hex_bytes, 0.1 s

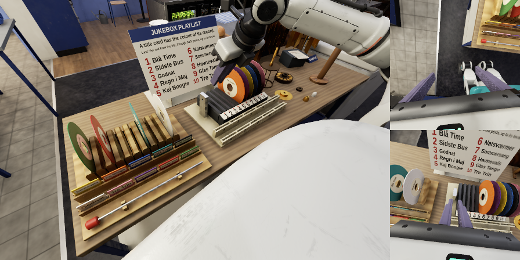R 75 291 483, -26 88 40, 83 -1 56, 16. L -343 240 -109, 0 100 0, 68 0 74, 128. Base. Head -41 49. Camera 1302, 0 75 66, 100 0 0

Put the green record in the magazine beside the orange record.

8016D28008067FF809E07800800800800800800000800800800800800
